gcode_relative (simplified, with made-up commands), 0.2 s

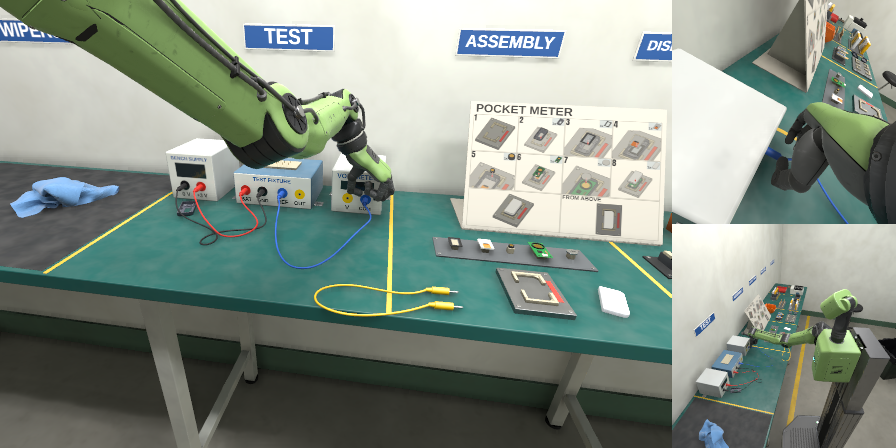R 561 -534 51, 19 14 -97, -18 -97 -18, 13, tips 17 28 106, 17 67 107, 7 44 72, -10 41 64. Base. Camera -217 -416 367, 90 -6 -44, -5 -100 3

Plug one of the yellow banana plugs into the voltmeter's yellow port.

G91 G1 X-10.9 Y1.7 Z12.6 A-1.2 B0.7 C-0.4 S12.3
M100 (middle) -1.0 -0.8 1.1
